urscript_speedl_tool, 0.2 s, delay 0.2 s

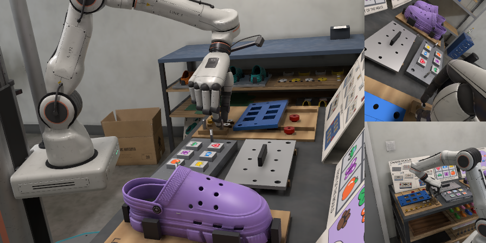R 72 371 1103, 1 100 0, -50 1 -87, 5, tips 22 47 176, 22 85 177, 9 62 105, -14 57 93, -30 55 84. Base. Camera 1224, -4 31 95, 99 11 0

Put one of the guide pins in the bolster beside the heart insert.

speedl(in_tool([0.000, 0.000, 0.000, 0.00, 0.00, 0.00]), a=5)
rq_move(247)
set_thumb([0.000, 0.032, 0.002])
set_index([0.003, -0.038, 0.002])
set_middle([0.000, 0.000, 0.000])
set_ring([0.000, 0.000, 0.000])
set_little([0.000, 0.000, 0.000])
set_base([0.000, 0.000, 0.00])
